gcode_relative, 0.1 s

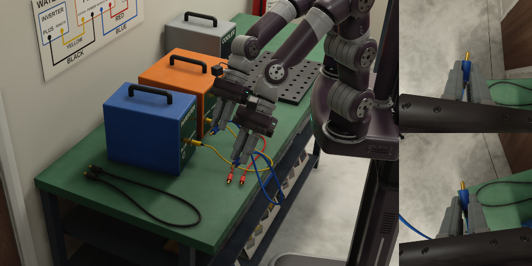R 420 329 1212, 24 55 -80, 91 -41 -1, 14. L 345 497 1231, 29 53 -80, 88 -47 1, 14. Base. Camera 283 1579 2019, 12 -82 -55, -99 -16 2

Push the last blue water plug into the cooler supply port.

T1 G91 G1 X0.0 Y0.0 Z0.0 A0.0 B0.0 C0.0 S0.0
T2 G91 G1 X0.0 Y0.0 Z0.0 A0.0 B0.0 C0.0 S0.0
